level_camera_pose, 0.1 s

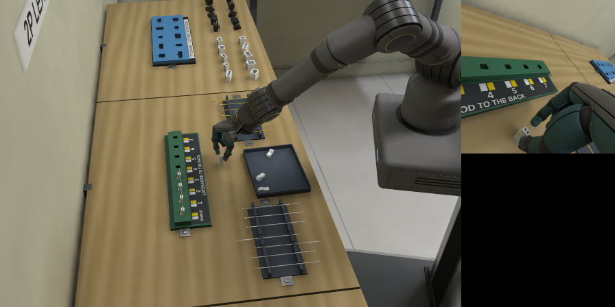R -24 814 1006, -11 99 -9, -62 0 79, 9, tips 13 24 105, 13 54 105, 6 37 62. Base. Camera 1647, 0 63 78, 100 0 0
R494703501489599491438500579009t500500500i500500500m500500500 B500500500

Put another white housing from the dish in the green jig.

R494703501498600499458500591009
